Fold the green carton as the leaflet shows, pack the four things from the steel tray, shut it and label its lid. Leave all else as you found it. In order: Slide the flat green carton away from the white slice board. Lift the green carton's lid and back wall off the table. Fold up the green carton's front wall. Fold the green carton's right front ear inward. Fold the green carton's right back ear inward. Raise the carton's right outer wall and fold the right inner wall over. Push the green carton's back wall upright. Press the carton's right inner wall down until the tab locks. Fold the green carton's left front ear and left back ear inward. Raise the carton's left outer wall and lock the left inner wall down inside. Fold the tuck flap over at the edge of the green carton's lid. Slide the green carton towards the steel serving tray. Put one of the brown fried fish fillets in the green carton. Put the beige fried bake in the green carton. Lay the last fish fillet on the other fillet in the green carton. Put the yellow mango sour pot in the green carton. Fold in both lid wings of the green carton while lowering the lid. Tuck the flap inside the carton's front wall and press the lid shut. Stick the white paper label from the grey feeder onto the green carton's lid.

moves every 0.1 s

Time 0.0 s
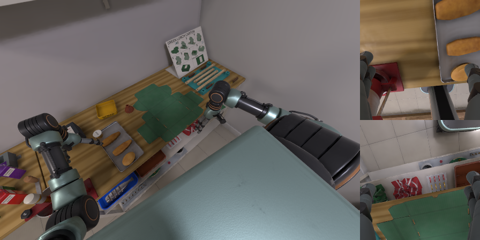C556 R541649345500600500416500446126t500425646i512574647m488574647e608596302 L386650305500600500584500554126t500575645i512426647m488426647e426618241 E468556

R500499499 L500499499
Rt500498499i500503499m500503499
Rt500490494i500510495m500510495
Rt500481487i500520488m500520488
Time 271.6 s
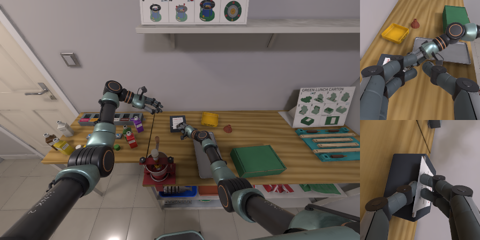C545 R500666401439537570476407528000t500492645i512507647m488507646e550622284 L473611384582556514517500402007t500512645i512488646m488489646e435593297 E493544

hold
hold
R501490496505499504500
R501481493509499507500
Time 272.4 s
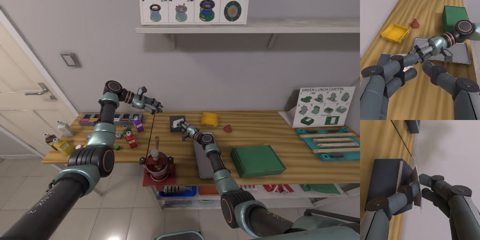C545 R501654394435520574486402515000t500493645i512506647m488508646e552628273 L473610384582556514517500402007t500512645i512488646m488489646e435593297 E493544

R503474457501500501500
R503476453498498500500
R500483463495493501500
R496489475492487502500
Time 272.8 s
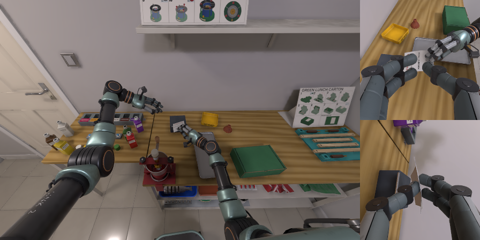C545 R502645377433522571487402517000t500493645i512506647m488508646e552633257 L473610384582556514517500401007t500512645i512488646m488489646e435593298 E493544

R494495486491483503500
R493497491491483503500
R493498492491483503500
R493497491492484503500
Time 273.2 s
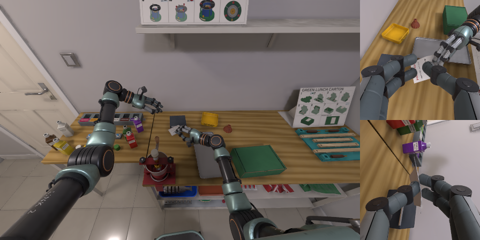C545 R499644371417527549485405527000t500493645i512506647m488508646e557632263 L473611384582556514517500402007t500512645i512488646m488489646e435592297 E493544

R496498493495489502500
hold
R500499499
hold
hold
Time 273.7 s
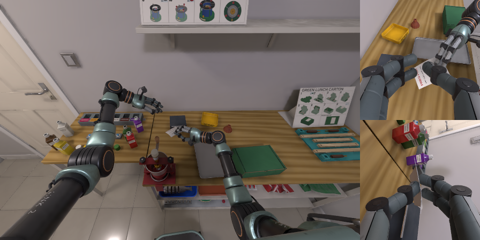C545 R498643370413527540484406530000t500493645i512506647m488508646e559631267 L473611384582556514517500402007t500512645i512488646m488489646e435593297 E493544

hold
hold
R500500500
hold
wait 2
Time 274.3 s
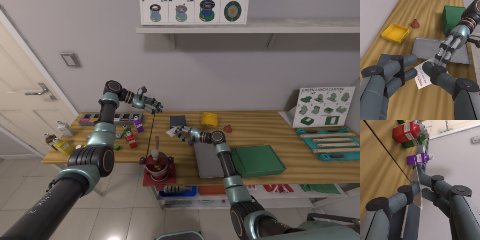C545 R498644370413527540484406530000t500493645i512506647m488508646e559630267 L473611384582556514517500402007t500512645i512488646m488489646e435593297 E493544

B500497498
B499489492
B498477483
B498465473
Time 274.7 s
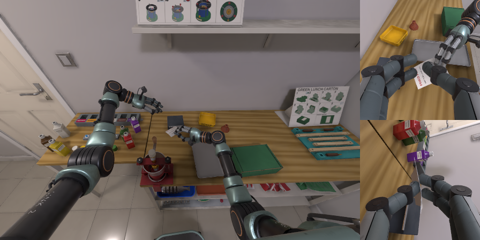C545 R498643370413528540484406530000t500493645i512506647m488508646e561630267 L474611384582555514517500402007t500512645i512488646m488489646e437593297 E493544

B497454465
B495445458
B494440454
B494434449
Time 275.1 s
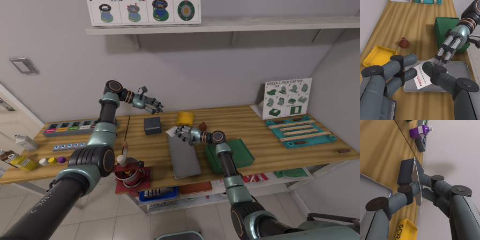C545 R498644370413528540484406530000t500493645i512506647m488508646e560630266 L474611383582556514517500401007t500512645i512488646m488489646e436593297 E493544

B494435450
B493434449
B493435450
B494441454
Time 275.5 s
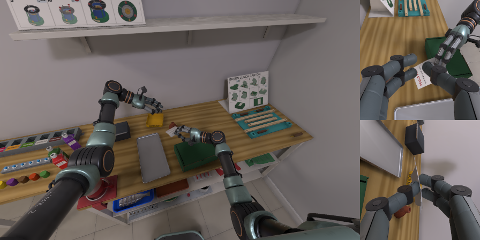C545 R498644370413528540484406530000t500493645i512506647m488508646e559631267 L474611383582556514517500402007t500512645i512488646m488489646e435593297 E493544

B496449460
B497457466
B498469476
B498480484
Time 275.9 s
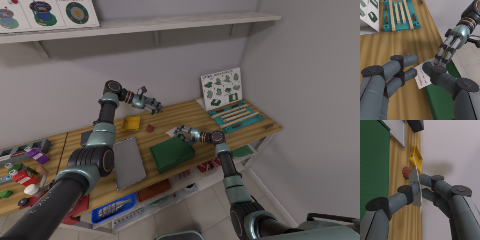C545 R497644370412527540485406530000t500493645i512506647m488508646e557631267 L473610384581556514517500402007t500512645i512488646m488489646e433593297 E493544

Rt500503499i500497499m500496499
hold
hold
hold
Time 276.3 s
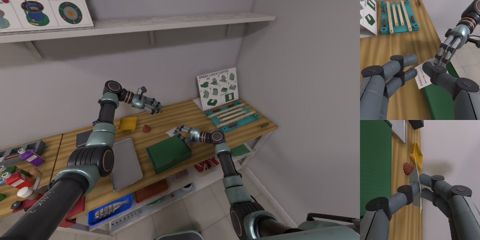C545 R497643370413527540484406530000t500493645i512506647m488508647e559631267 L473611384582556514517500402007t500512645i512488646m488489646e435593297 E493544

hold
hold
hold
hold
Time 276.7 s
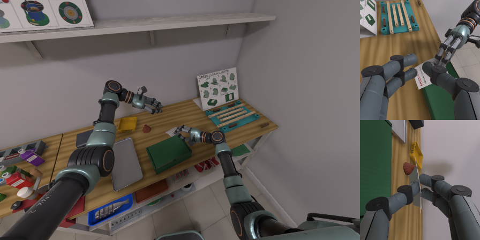C545 R497644370413527540484406530000t500493645i512506647m488507647e558631267 L473610384582556514517500402007t500512645i512488646m488489646e435593297 E493544

hold
E501502
E508517
E519539
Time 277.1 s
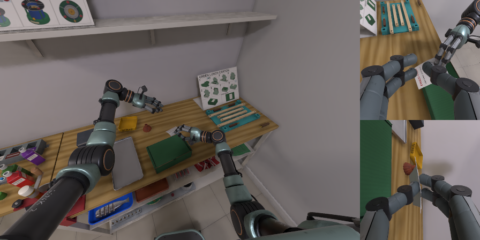C545 R499643370413527541484406530000t500493645i512506647m488507647e559630267 L475610384582556514517500401007t500512645i512488646m488489646e436592298 E494545

E528556
E526553
hold
hold
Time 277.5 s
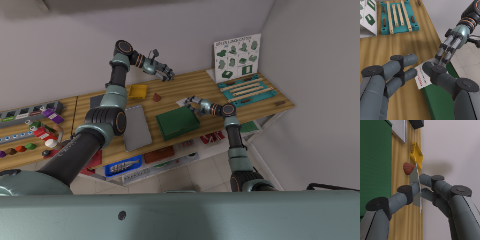C557 R513640373417527549487406531000t500493645i512506647m488507647e562627264 L490607389583556505507500400007t500512645i512488646m488489646e443589307 E500557

hold
hold
hold
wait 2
R495505490 L501515491
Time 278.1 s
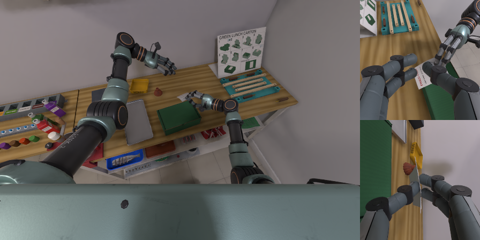C559 R514639373418527550488406531000t500493645i512506647m488507647e563626264 L492606389583556505506500400007t500512645i512488646m488489646e443588308 E500558

R490512481 L502532484
R487516476 L502541480
R488514477499500500500 L501537481
R493514481497500499500 L501539481
